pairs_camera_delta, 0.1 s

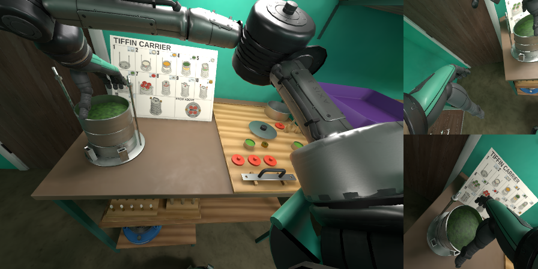R -268 -87 382, -15 75 65, -7 -66 75, 96, tips 16 -32 111, 21 125 112, 4 126 112, -12 126 109, -28 117 92. L -415 25 102, -15 74 66, 56 61 -57, 96, tips 15 12 123, 21 -106 124, 4 -106 125, -13 -107 122, -28 -104 102. Base. Head -35 29. Camera 392, 15 -74 -66

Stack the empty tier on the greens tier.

R: position x=+22 y=-30 z=-18 rotation rx=-0.1 ry=+0.2 rz=+0.1 thumb thumb_x=+0 thumb_y=+0 thumb_z=+0 index index_x=+0 index_y=+0 index_z=+0 middle middle_x=+0 middle_y=+0 middle_z=+0 ring ring_x=+0 ring_y=+0 ring_z=+0 little little_x=-1 little_y=+3 little_z=-3 | L: position x=+0 y=+0 z=+0 | base forward=+0 left=+0 turn_left=+0.0 | head pan=+0.1 tilt=+0.0
